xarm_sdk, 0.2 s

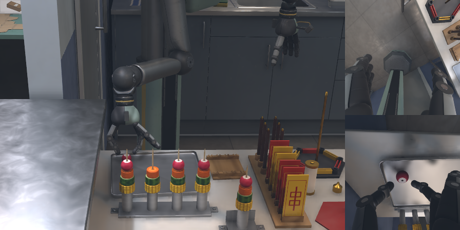R 211 -631 49, 21 -23 -95, 72 70 -1, 38, tips 0 -28 145, 23 99 132, 0 27 146, -23 102 129. L 481 -62 280, 0 0 -100, 0 -100 0, 126, tips 0 76 145, 23 -74 147, 0 -74 147, -23 -74 147. Base. Camera 1195 -1807 855, -52 75 -41, 82 57 2
right.set_servo_cartesian([210.7, -630.8, 48.9, -179.7, 18.0, 134.4])
right.set_gripper_position(253)
right.move_thumb(0.0, -28.4, 144.8)
right.move_index(23.0, 99.0, 132.3)
right.move_middle(0.0, 26.9, 146.4)
right.move_ring(-23.0, 102.1, 129.5)
left.set_servo_cartesian([481.2, -61.5, 279.9, -180.0, 0.1, 0.0])
left.set_gripper_position(850)
left.move_thumb(0.0, 75.7, 144.9)
left.move_index(23.0, -74.1, 146.5)
left.move_middle(0.0, -74.1, 146.5)
left.move_ring(-23.0, -74.1, 146.5)
base.move(0.0, 0.0, 0.0)

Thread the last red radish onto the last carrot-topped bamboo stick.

right.set_servo_cartesian([210.2, -629.9, 32.7, -179.6, 18.2, 134.3])
right.set_gripper_position(208)
right.move_thumb(0.0, -23.4, 144.8)
right.move_index(23.0, 103.0, 129.3)
right.move_middle(0.0, 22.9, 146.4)
right.move_ring(-23.0, 102.0, 129.7)
base.move(0.0, -0.1, 0.0)
